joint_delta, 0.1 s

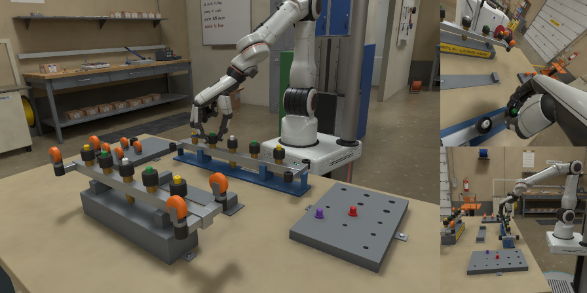R joints -16 -9 124 -54 55 59, 539 42 104, 0 0 -100, 81 -58 0, 21, tips 22 46 176, 34 89 178, 9 89 178, -14 60 80, -31 60 72. Torso joints 403. Base. Camera 1085 815 402, -56 -76 -33, -79 61 -5

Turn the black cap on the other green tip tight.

R474533466452597577485t502527490i498485495m499485494r500500500l501500500 B500500500
